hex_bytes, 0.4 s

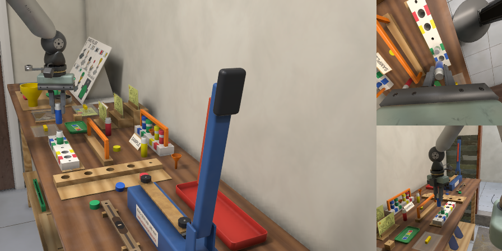R -416 401 1254, 0 100 0, -99 0 -16, 21. Base. Camera 537, 2 33 94, 100 -5 0

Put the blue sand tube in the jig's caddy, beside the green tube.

7CD8539EC8088084BDD8B800800800
